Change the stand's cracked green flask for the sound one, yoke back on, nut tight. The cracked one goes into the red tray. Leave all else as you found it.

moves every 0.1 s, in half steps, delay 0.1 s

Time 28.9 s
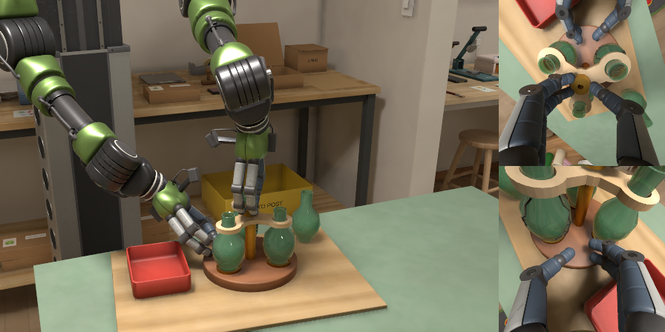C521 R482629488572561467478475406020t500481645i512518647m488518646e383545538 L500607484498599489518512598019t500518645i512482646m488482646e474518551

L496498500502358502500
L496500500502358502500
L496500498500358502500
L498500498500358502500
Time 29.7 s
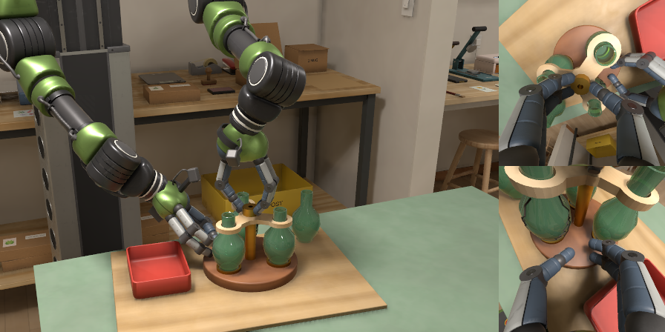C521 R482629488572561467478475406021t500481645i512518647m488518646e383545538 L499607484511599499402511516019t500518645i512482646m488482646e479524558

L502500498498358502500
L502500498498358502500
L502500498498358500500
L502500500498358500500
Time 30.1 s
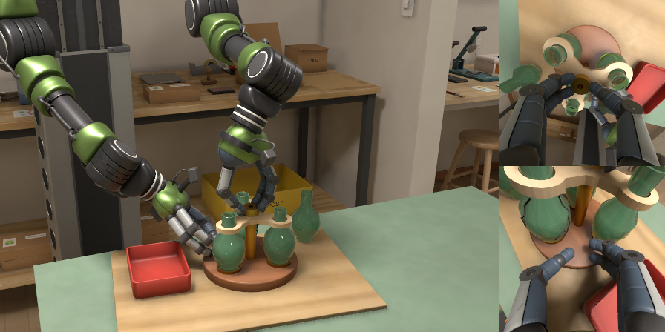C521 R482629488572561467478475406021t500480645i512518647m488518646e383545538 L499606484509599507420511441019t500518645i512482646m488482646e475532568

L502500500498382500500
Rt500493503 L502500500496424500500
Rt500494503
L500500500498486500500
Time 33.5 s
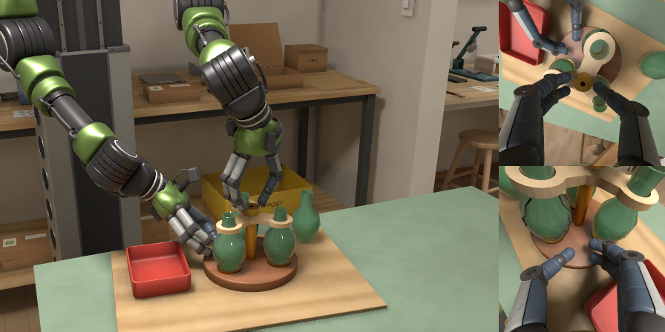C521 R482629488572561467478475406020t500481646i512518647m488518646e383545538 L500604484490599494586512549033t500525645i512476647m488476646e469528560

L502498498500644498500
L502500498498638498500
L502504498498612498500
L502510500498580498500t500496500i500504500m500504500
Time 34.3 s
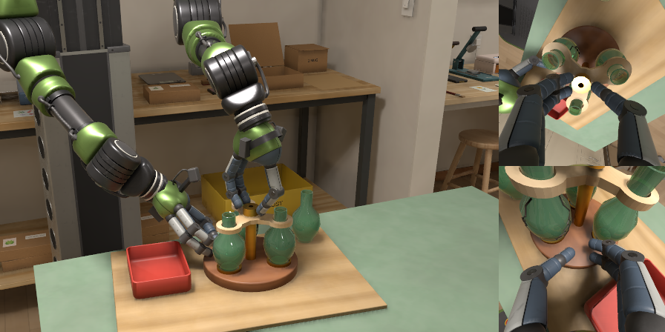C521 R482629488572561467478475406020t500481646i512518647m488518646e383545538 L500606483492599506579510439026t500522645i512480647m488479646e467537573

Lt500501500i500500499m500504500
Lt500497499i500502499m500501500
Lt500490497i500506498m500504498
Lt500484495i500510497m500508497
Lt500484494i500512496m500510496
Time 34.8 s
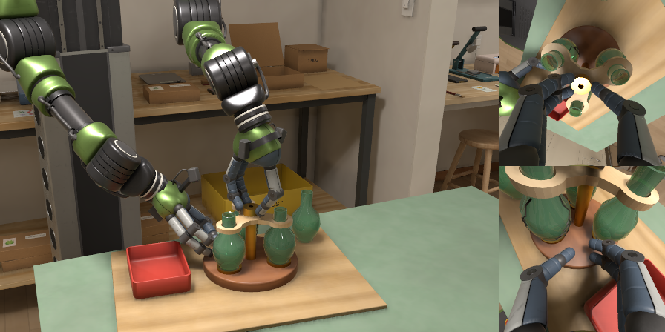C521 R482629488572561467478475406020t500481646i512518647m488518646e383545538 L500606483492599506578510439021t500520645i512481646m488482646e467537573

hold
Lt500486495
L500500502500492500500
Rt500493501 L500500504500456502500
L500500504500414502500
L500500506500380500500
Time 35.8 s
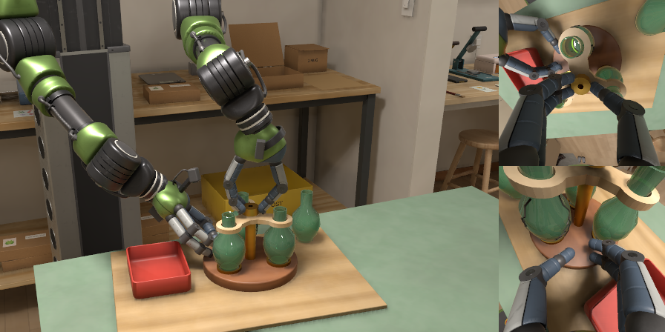C521 R482629488572561467478475406020t500481645i512518647m488518646e383545538 L500606484489599499599511510021t500519645i512482646m488482646e468532565

L498498504502358500500
L496498504502358500500
L496498504502360500500
L496498504502360500500
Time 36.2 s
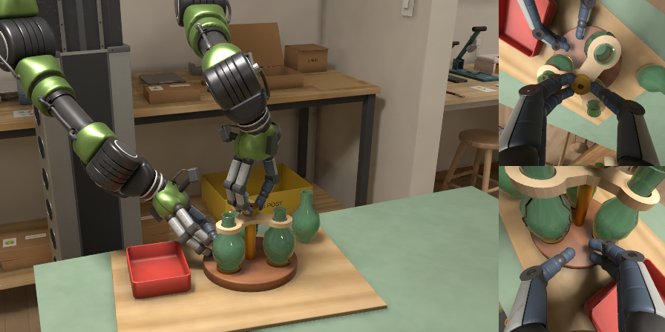C521 R482629488572561467478475406020t500481645i512518647m488518646e383545538 L500606484493599491562511578021t500519645i512482646m488482646e471523555

L496498504502358500500
Rt500492503 L496498502502358502500
L496498502502358502500
L496498502500360502500
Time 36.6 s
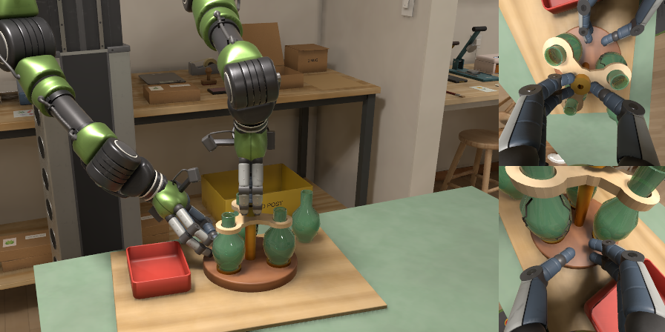C521 R482629488572561467478475406020t500481645i512518647m488518646e383545538 L500606484502599489487511599021t500519645i512482646m488482646e477516549

L496498500500360502500
L496498500500360502500
L498498498500360502500
L498498498500360502500
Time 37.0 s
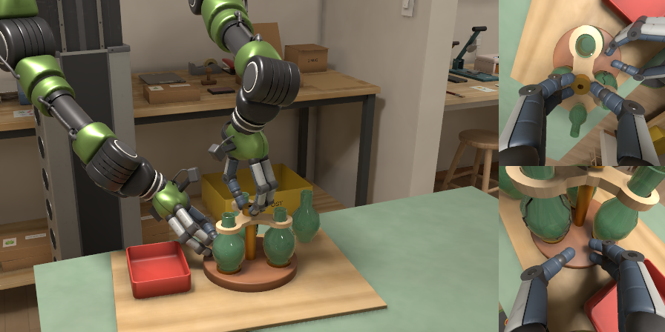C521 R482629488572561467478475406020t500481646i512518647m488518646e383545538 L499606484509599493421511560021t500519645i512482646m488482646e479519553

Rt500491502 L498500498500360502500
L500500498500358502500
L500500498500358502500
L500498500500358500500
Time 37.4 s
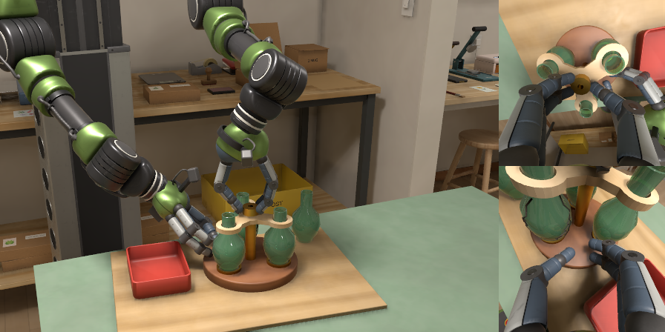C521 R482629488572561467478475406020t500481646i512518647m488518646e383545538 L499606484511599502402511486021t500519645i512482646m488482646e478528562

L502498500500360500500
L502500500500360500500
L502500500498368500500
Rt500492501 L502498500498404500500
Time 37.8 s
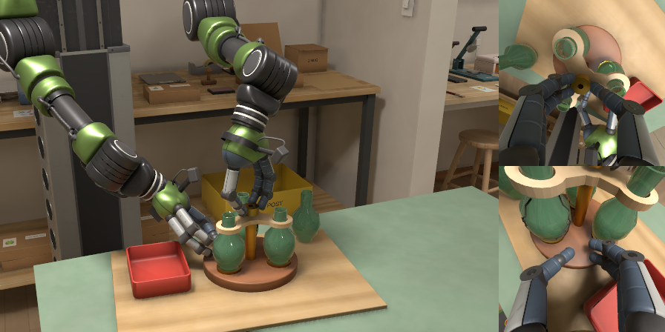C521 R482629488572561467478475406021t500480646i512518647m488518646e383545538 L499606483505599510450511414021t500519645i512482646m488482646e473536573

hold
hold
hold
hold
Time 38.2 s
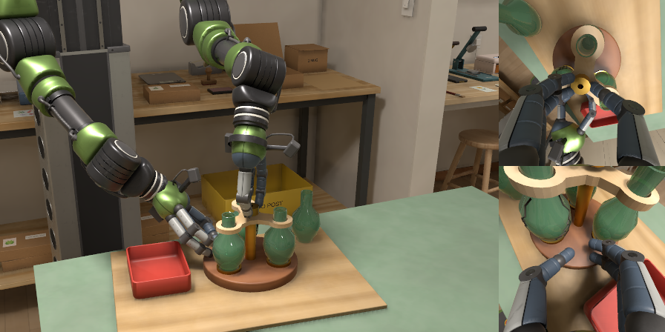C521 R482629488572561467478475406021t500481645i512518647m488518646e383545538 L500606483501599510480510403021t500519645i512482646m488482646e471537575

Rt500492503
L500498502t500493498i500506499m500505499
Rt500493503 L500494502t500499500i500501500m500501500
L500490502500506500500t500501500i500499500m500499500
L500486502500520500500t500502500i500497500m500497500
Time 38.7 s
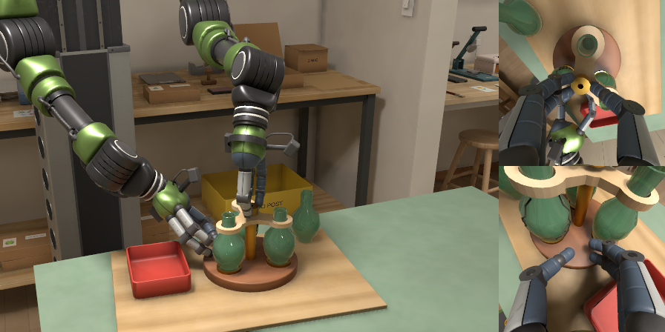C521 R482629488572561467478475406021t500481645i512518647m488518646e383545538 L500606483502599510480510403022t500520645i512481647m488481646e471537575

L498486502500548500500t500499499i500500499m500500499
L498492504500586500500t500501500i500499500m500498500
L498496504500618500500t500502500i500497500m500497500
L498498504500636502500t500503500i500496500m500496500
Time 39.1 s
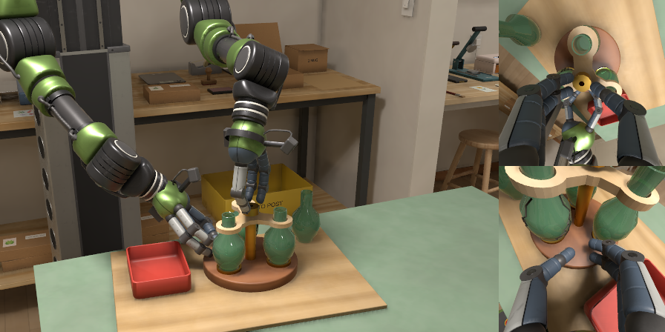C521 R482629488572561467478475406020t500481645i512518647m488518646e383544538 L499604484505599510458511410024t500521645i512480646m488480646e472536574

L498498502500642502500
L496498502500644502500t500502500m500498500
L496498502500644502500
L498498504500644502500
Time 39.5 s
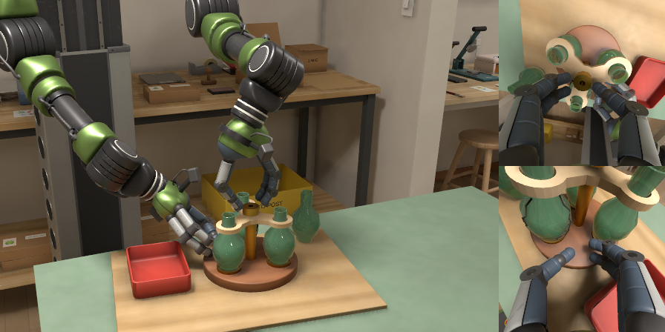C521 R482629488572561467478475406020t500481645i512518647m488518646e383545538 L499604484511599504407511465031t500524645i512476646m488476646e477530566

L498498504500644502500
L500498504500644502500
L500498504502644502500
L500498504502644502500
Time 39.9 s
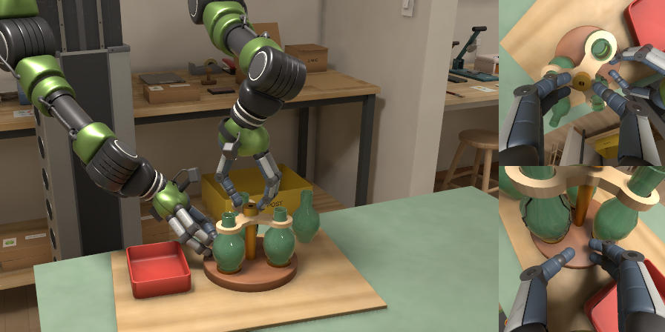C521 R482629488572561467478475406020t500481645i512518647m488518646e383545538 L499604484510599495411511544032t500525645i512476646m488476646e479522557

L500496504502644502500
Rt500492503 L502496504502644500500
L502498504500644500500
L502498502500644500500
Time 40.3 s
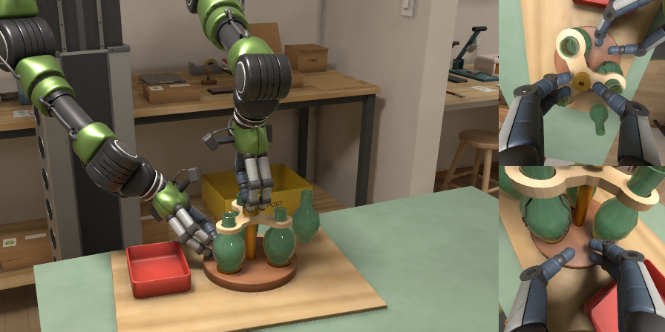C521 R482629488572561467478475406020t500481646i512518647m488518646e383545538 L500604484502599489481511598032t500525645i512476646m488476646e476518551

Rt500492502 L502500502500644500500
L502500502502646498500
L502500502502646498500
L502498500500646498500
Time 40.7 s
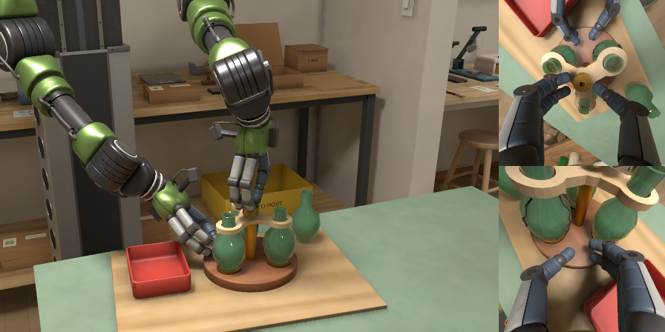C521 R482629488572561467478475406020t500481646i512518647m488518646e383545538 L500604484494599490550512586032t500525645i512476646m488476646e472523555

L502498500500644498500
L502498500500644498500
L502500500500644498500
L502500500500644498500
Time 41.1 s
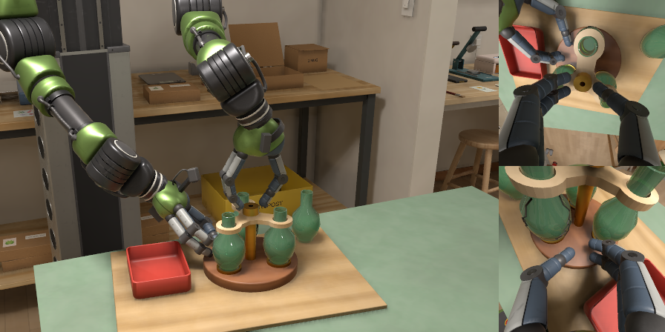C521 R482629488572561467478475406020t500481646i512518647m488518646e383545538 L500604484488599498597512522032t500525645i512476646m488476646e468531564

L502502500498626498500
L502508500498596498500
L502512500498560498500t500496500i500504500m500507500
L502512500498532500500m500509500
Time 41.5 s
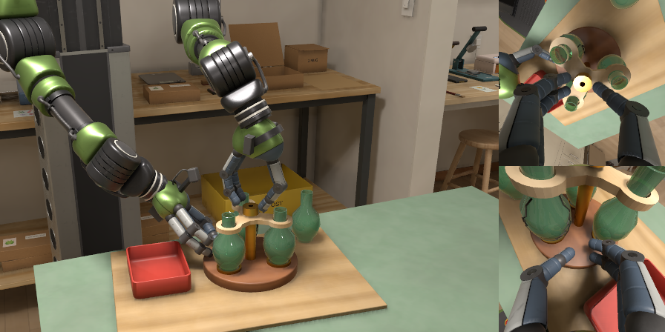C521 R482629488572561467478475406020t500481646i512518647m488518646e383545538 L500605484491599506585511448032t500525645i512476646m488476646e467536572

L500508500t500496500i500504500m500504500
Lt500496500i500504500m500499500
Rt500492501 L500502502500500500500t500499500i500504500
L500502502t500501500i500504500
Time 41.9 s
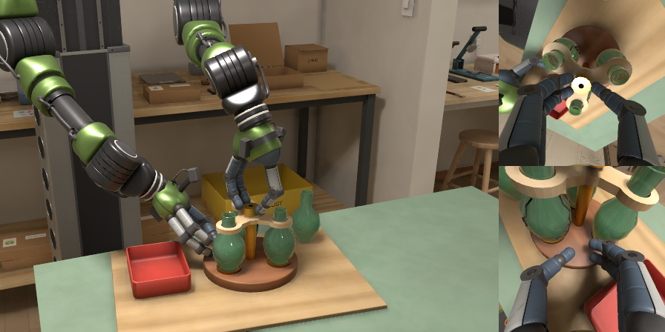C521 R482629488572561467478475406020t500481646i512518647m488518646e383544538 L500606483491599506579511440023t500521645i512481646m488480646e467537573

Lt500498500i500501500m500502500
Rt500492502 Lt500492497i500504498m500507498
Lt500491497
Lt500493498
Rt500492503 Lt500491497i500505498m500507498
Li500506498m500508498
L500498502500476500500t500490497
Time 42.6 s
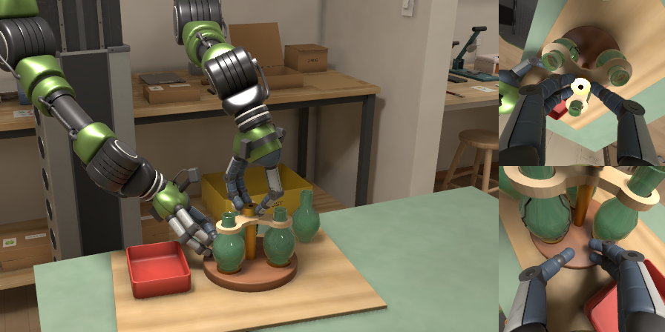C521 R482629488572561467478475406021t500481645i512518647m488518646e383545538 L500606484491599506579511440021t500519645i512482646m488481646e467537573

L500500504500434500500
L500498504500396500500i500507498
L500498504500374500500t500489496m500508497
L500498504502364500500t500487495i500508498m500509497
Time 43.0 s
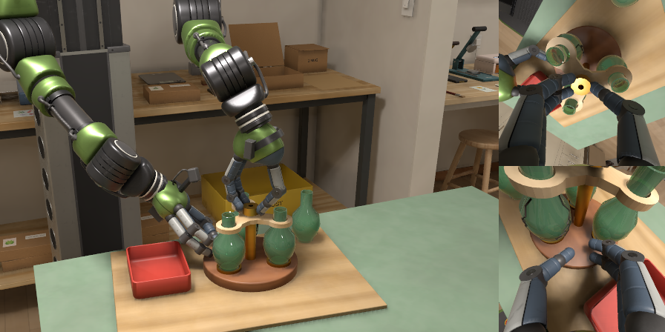C521 R482629488572561467478475406021t500481645i512518647m488518646e383545538 L500606484489599504593511465020t500519645i512483646m488482646e467535570

L500498504502362498500t500486495m500510497
L500498504502360498500i500509497
L498498504502360498500
L498498504502360500500
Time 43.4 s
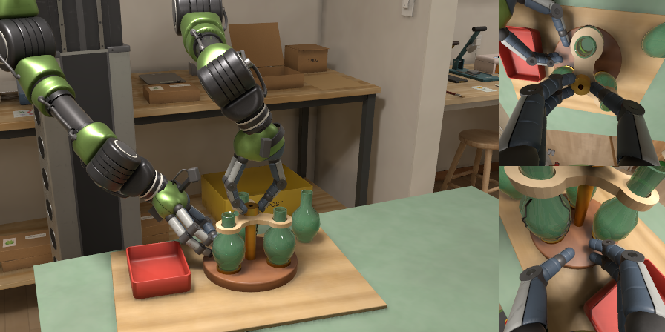C521 R482629488572561467478475406020t500481645i512518647m488518646e383545538 L500606484490599495591511539020t500519645i512483646m488482646e469529561

L498498504502360500500
L498498504502360500500
L496498504502360500500
L496498504502360502500
